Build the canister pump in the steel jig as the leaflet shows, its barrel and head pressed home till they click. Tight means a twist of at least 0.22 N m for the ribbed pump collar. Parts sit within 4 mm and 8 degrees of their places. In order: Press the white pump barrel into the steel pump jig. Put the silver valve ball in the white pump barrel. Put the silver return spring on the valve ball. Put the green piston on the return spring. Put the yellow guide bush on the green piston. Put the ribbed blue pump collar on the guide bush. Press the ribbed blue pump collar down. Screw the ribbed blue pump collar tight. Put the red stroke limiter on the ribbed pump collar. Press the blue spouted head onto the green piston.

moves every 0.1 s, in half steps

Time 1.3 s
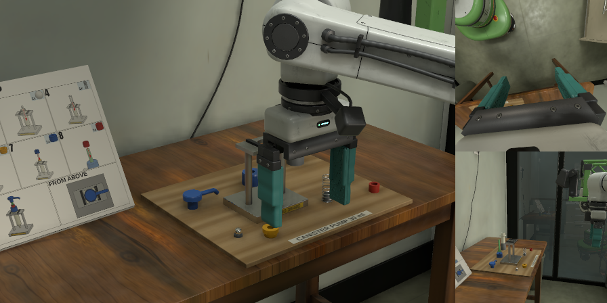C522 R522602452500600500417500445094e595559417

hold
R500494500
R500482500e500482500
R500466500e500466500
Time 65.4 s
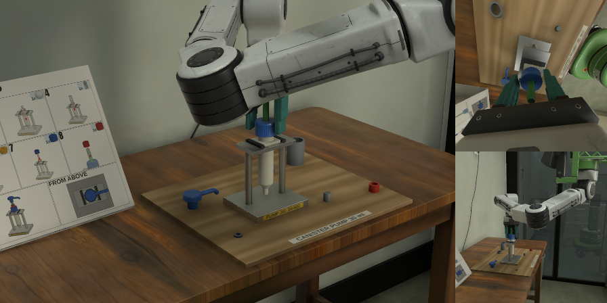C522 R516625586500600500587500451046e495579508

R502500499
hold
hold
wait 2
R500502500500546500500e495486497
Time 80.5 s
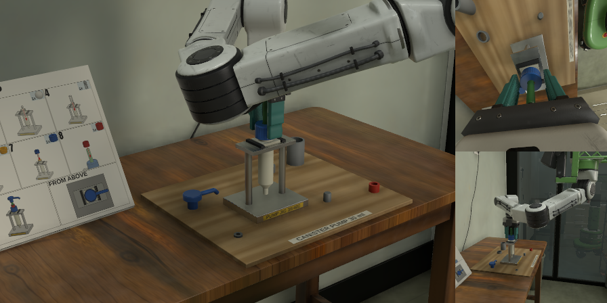C522 R516627586500600500559500419051e495580507

R502498499500422500500
R500500500500448500500
R500500500500474500500
hold
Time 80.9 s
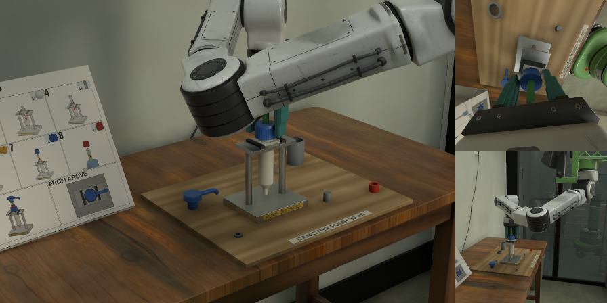C522 R516627586500600500587500450051e496583507

hold
R500500500500502500478
hold
R500500500500500500500
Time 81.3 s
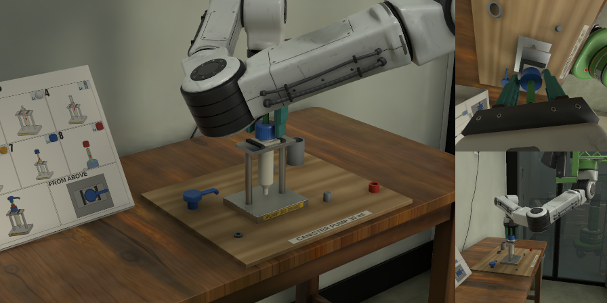C522 R516627586500600500587500450051e496583507

hold
hold
hold
hold
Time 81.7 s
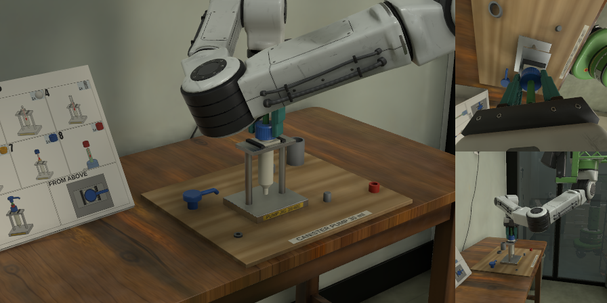C522 R516627586500600500587500450039e496583507

hold
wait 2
R502500499500544500500e491478498
R502502499500588500500
R500502500500608500500
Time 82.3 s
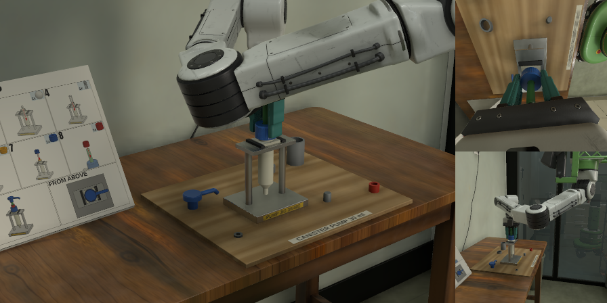C522 R516627586500600500560500420039e495580507

R500504500500610500500e491474498
R502504499500610500500
R502504499500610500500e492472500
R502504499500610500500
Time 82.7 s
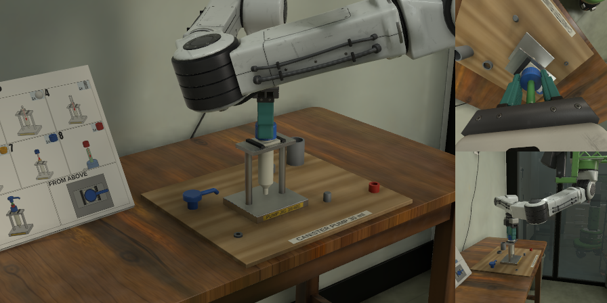C522 R516627586500600500484500401039e493574507

R502504499500610500500
R502504499500610500500e494476500
R502504499500610500500
R502504499500610500500
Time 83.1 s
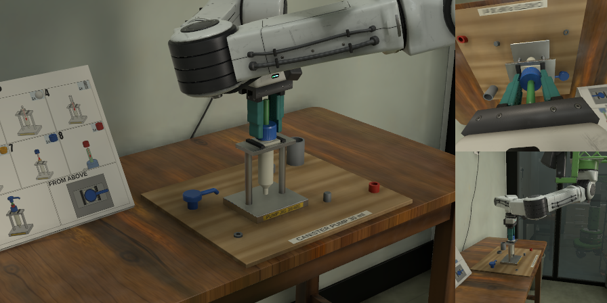C522 R516627586500600500418500442039e492569507

R502504499500610500500e496480501
R502504499500610500500
R502504499500610500500
R499504498500610500500e496478501
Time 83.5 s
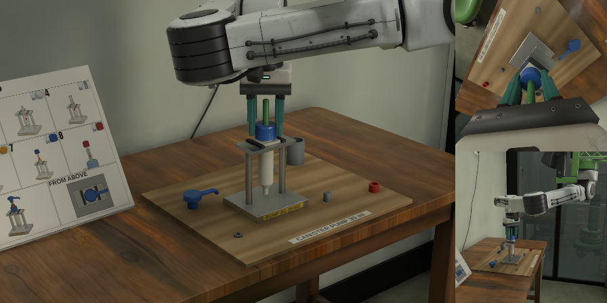C522 R516627586500600500402500519039e491565508

R499504498500610500500
R500504500500608500500
R502504499500608500500
R500504500500610500500e501512498
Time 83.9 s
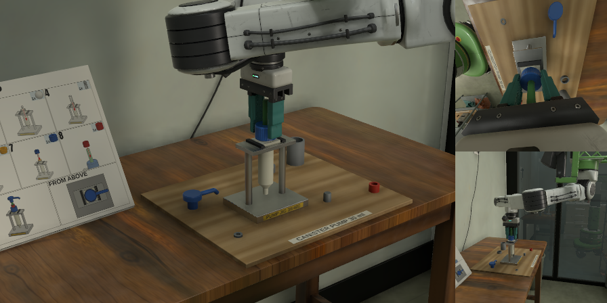C522 R516627586500600500445500583039e491562508

R500504500500610500500
R500504500500610500500
R500504500500610500500
R500504500500610500500
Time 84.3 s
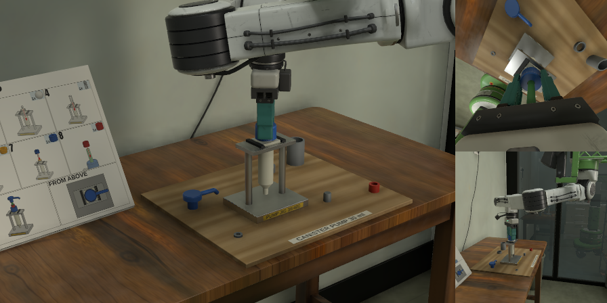C522 R516627586500600500521500598039e491562508

R500504500500606500500e501512498
R500504500500592500500
R500504500500574500500
R500504500500558500500
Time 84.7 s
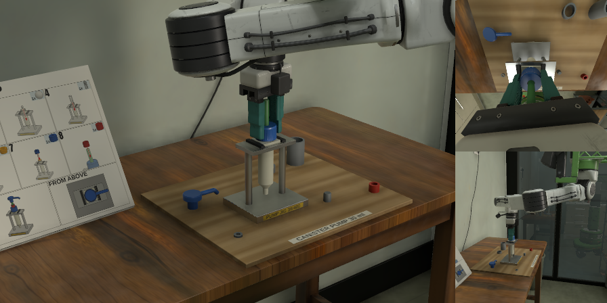C522 R516628586500600500574500567039e491562508

R500504500500542500500
R500504500500526500500
hold
hold
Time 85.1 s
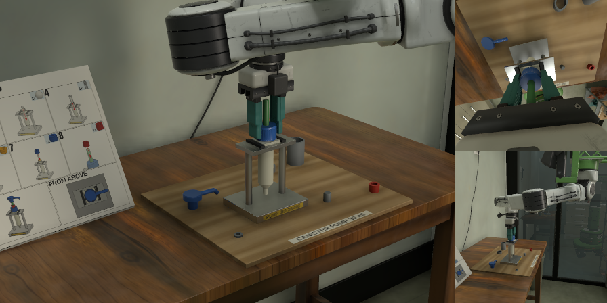C522 R516628586500600500583500556039e491562508

hold
R500504500500504500515
hold
hold
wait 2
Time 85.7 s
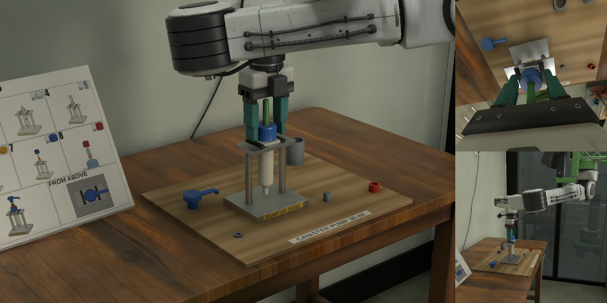C522 R516628586500600500584500555054e491562508

hold
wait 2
R500472500e499498496
R502440499e499494496
R502412499e498486501
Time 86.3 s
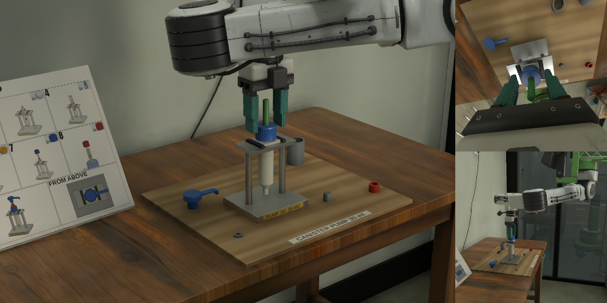C522 R516622586500600500584500554054e490562508

R504402501500500500488e500494506
R524410506e501496525
R549434513500502500500e501498541
R570488520500504500500e505498553
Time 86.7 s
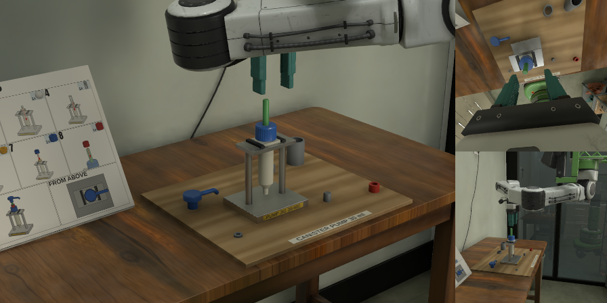C522 R521604587500600501584500554049e490560512

R583536522500504500500e508510556
R588564523500504500500e513528561
R585570521499504498500e518542562
R583570522499506498500e519542559
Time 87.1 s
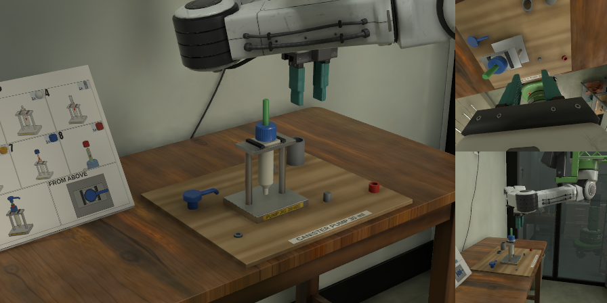C522 R539615592500600500586500552042e493565524

R583572522e523546560
R583574522500504500500
R581574521500504500500
R576576520500504500500
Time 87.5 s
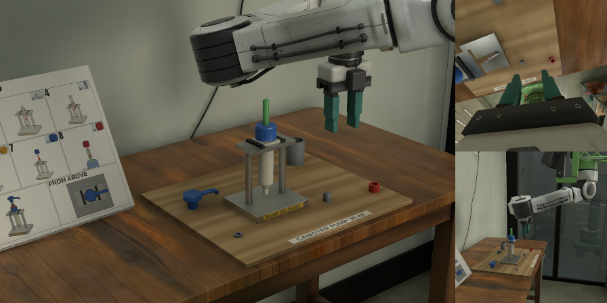C522 R556631597500600500587500549042e499575538

R572582519502504499500
R563588517502504499500
R554588514500504500500
R536574509
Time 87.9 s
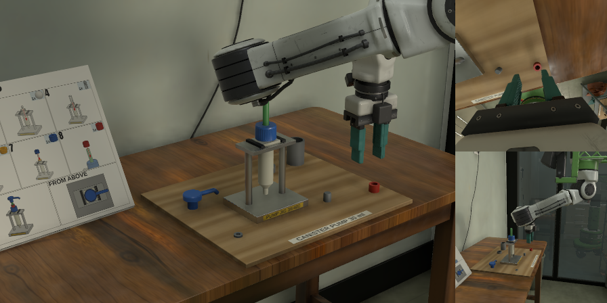C522 R570649600500600499589500546042e507586547

R520556505
R506534500
R502516501
hold
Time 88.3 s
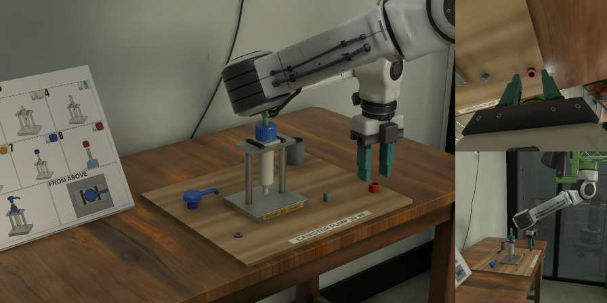C522 R572658601500600500589500546042e510591547

hold
hold
R499514498
R502528499
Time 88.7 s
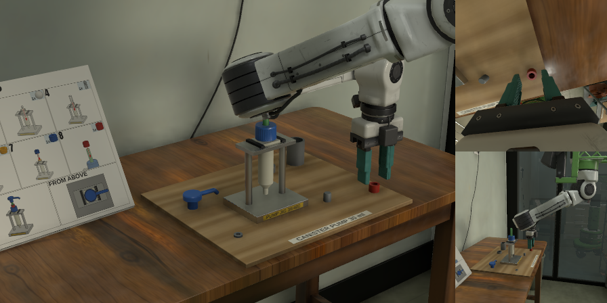C522 R572659601500600500589500546042e510591547

R502530499
R502524499
R499516498
hold
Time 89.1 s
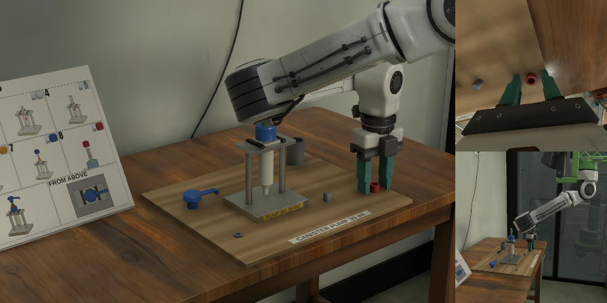C522 R572664601500600500589500546042e511594546

hold
R502498499500500500471
hold
hold
hold
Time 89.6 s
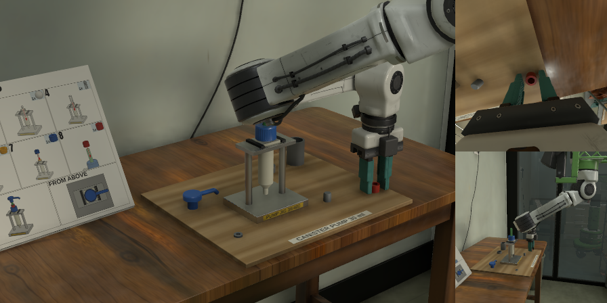C522 R572664601500600500589500546028e511594546

hold
hold
hold
hold
R500500500500500500492
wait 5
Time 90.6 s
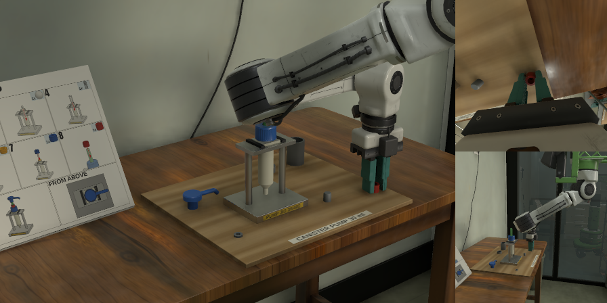C522 R572664601500600500589500546020e511594546

R498472501
R496442499
R489416497500496500500
R480402495500492500500
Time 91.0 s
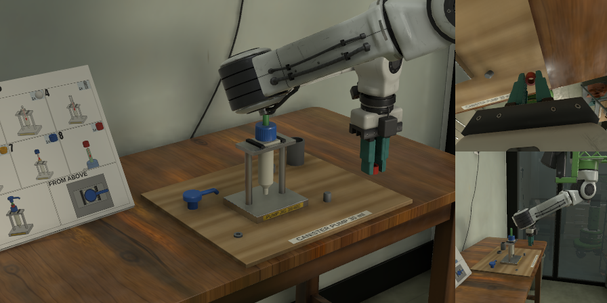C522 R571651601500600500588500547020e509589547

R466398491500488500500e467446487
R455402488500484500500
R444408485500480500500
R435414483498478501500
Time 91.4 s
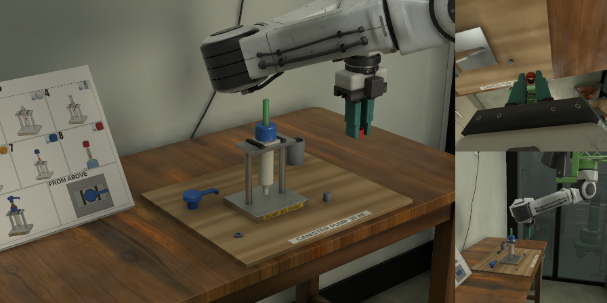C522 R561631598500600501581500558020e502579542

R426420480498474501500
R421428479500472500500
R417434478500472500500e469456436
R412438477500470500500e469430434
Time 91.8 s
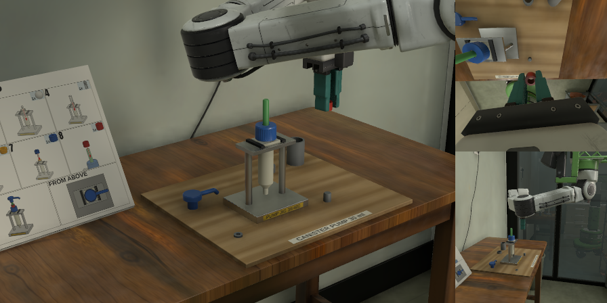C522 R544616593500600500568500573020e495570530

R410440476500468500500e472428431
R410442476500468500500e484456436
R410450476498468501500e488486437
R412462475498470501500e495502445
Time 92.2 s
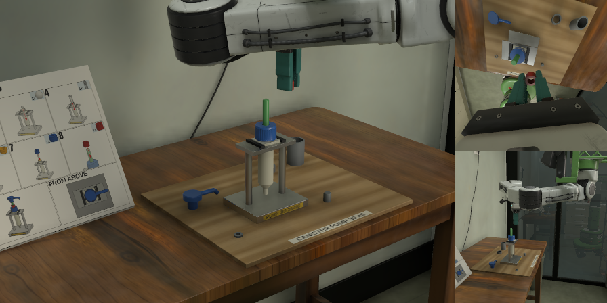C522 R524604588500600500549500587020e491560516

R432492482500476500500e498506457
R457516489501484502500e500504471
R480522495e500506485
R493510498e501504496
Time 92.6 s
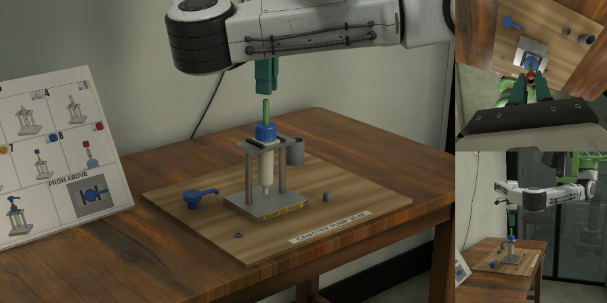C522 R516606586500600500540500592020e491561509

R500504500
hold
hold
hold
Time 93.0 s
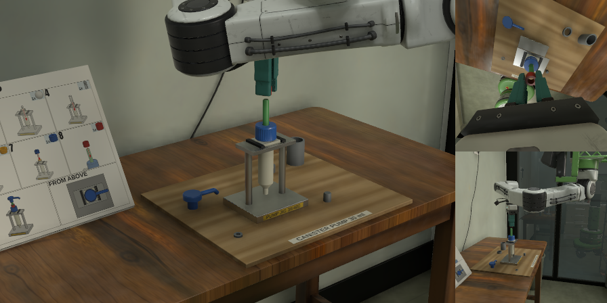C522 R516607586500600500540500592020e491561509

R502512499
R502528499
R500544500
R500554500
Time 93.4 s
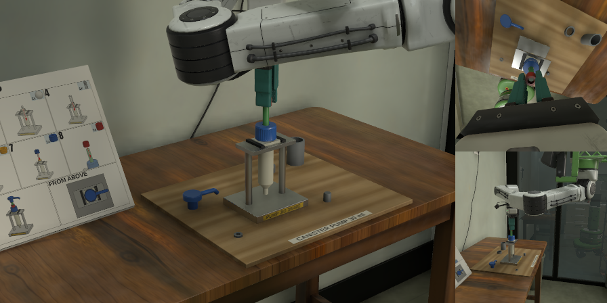C522 R516614586500600500540500591020e491565508

R500552500
R500540500
R500524500
R500512500e499502498
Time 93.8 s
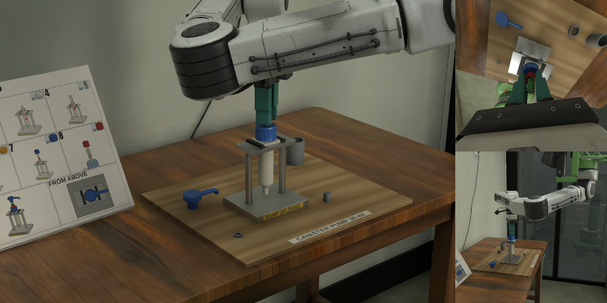C522 R516621586500600500540500591020e492570507

R500504500e498496499
hold
hold
hold
R500500500499500498514
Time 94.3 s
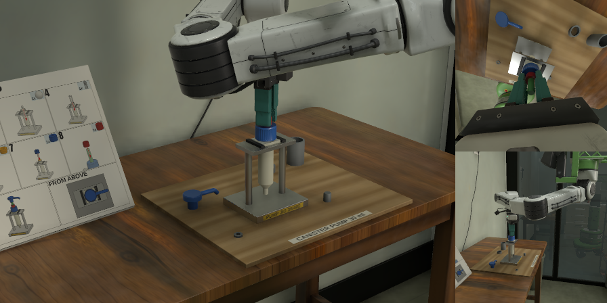C522 R516622586500600500540500591020e492570507

hold
R500500500500500500500
hold
hold
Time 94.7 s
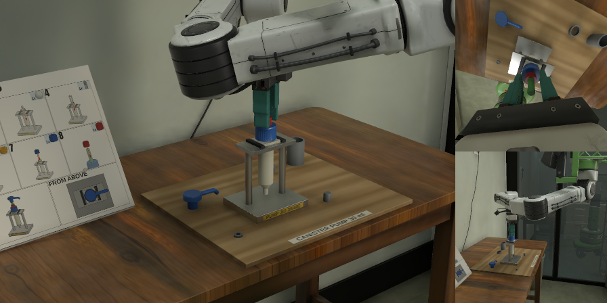C522 R516622586500600500540500592034e492570507

hold
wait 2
R502470499
R499444498500498500523
R489440499500490500500
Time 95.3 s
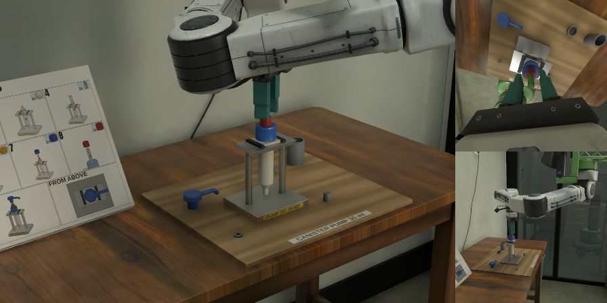C522 R516616586500600500540500592034e491567508

R477456500500482500500
R465488500500472500500
R458520498500464500500
R453536497500462500500
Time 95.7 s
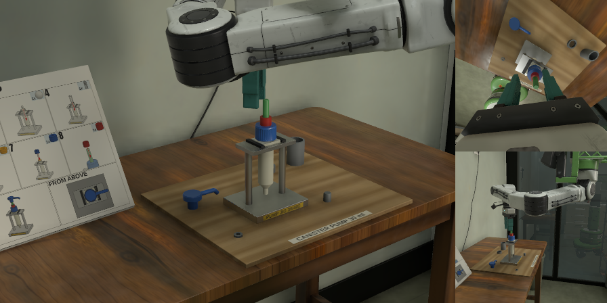C522 R510613586500600500522500598050e491566506

R453538497500462500500e503512489
R451536497500460500500e503514489
R452536499500460500500e504516491
R454538499500460500500e506524492
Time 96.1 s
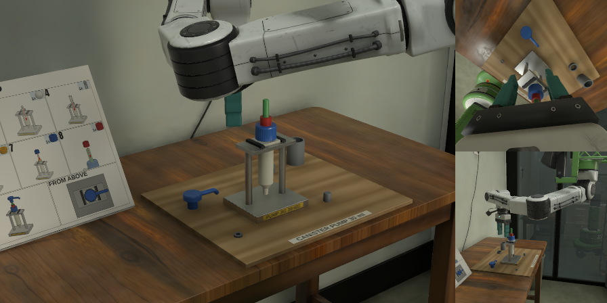C522 R499621585501600500493500600057e492569504

R453538497501462502500e507524494
R451538497501462502500e505520495
R452538499500460500500
R452546499500460500500
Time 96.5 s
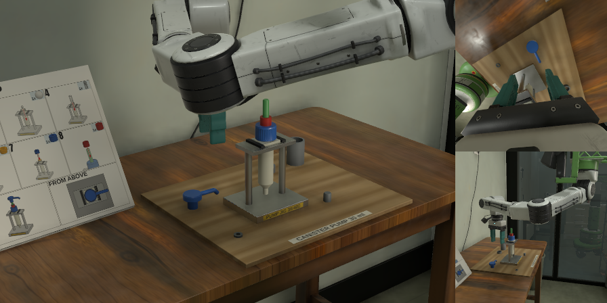C522 R489629585500600500465500594057e493574503

R456558498501462502500
R462580498501468502500
R468592499500476500500
R481584499500486500500e514536506
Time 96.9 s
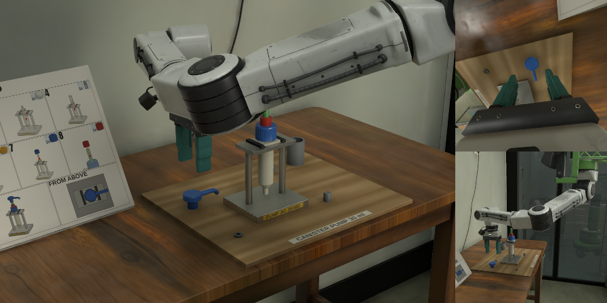C522 R481645585501600500443500582057e496582504

R493562498501494502500
R498534501501498502500
R500514500
hold
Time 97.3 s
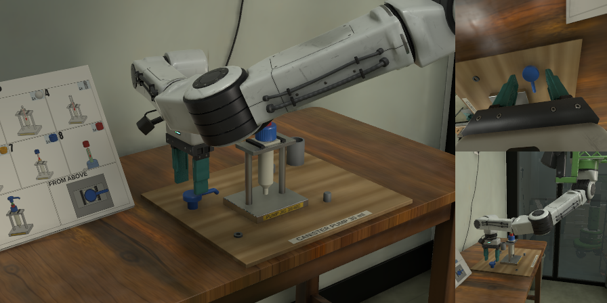C522 R480654585500600500441500581057e497586504

hold
hold
R502514499
R502528499
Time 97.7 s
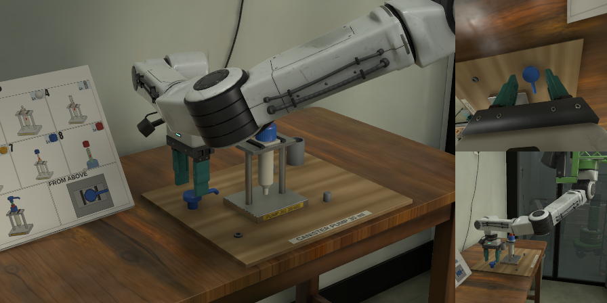C522 R480655585500600500441500581057e498587504

R502534499
R502526499
R502516501
hold
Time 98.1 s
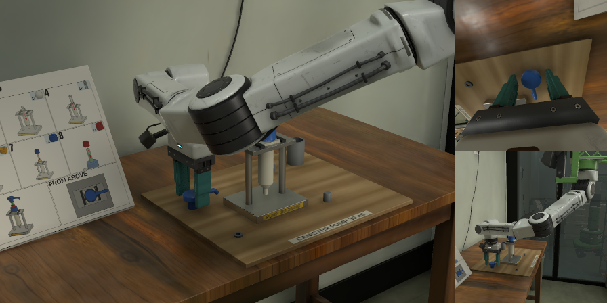C522 R480661585500600500441500581057e499589505

R500500500
R499500498500500500468
hold
hold
hold
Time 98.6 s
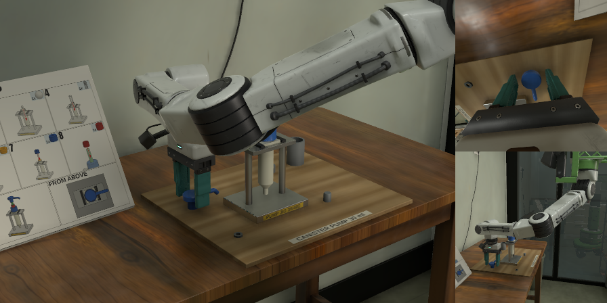C522 R480661585500600500441500581057e499590505

hold
hold
hold
hold
